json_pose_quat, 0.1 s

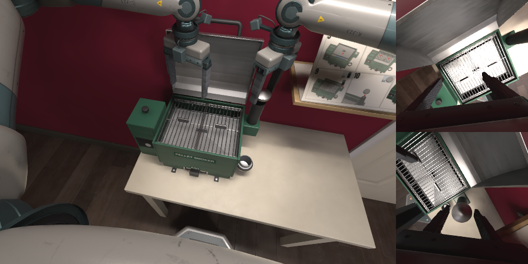R 612 -99 332, 0 0 -100, 76 -65 0, 72. L 601 151 327, 0 0 -100, -35 -94 0, 120. Base. Head 12 55. Camera 128 16 760, 56 12 -82, 21 -98 0
{"right": {"position": [0.612, -0.099, 0.332], "rotation": [0.001, 0.908, 0.420, 0.000], "gripper": 0.072}, "left": {"position": [0.601, 0.151, 0.327], "rotation": [0.002, -0.984, 0.179, 0.002], "gripper": 0.120}, "base": [0.000, 0.000, 0.000], "head": [0.210, 0.960]}

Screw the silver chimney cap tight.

{"right": {"position": [0.611, -0.099, 0.332], "rotation": [0.000, 0.740, 0.673, -0.001]}, "left": {"position": [0.600, 0.151, 0.327]}}
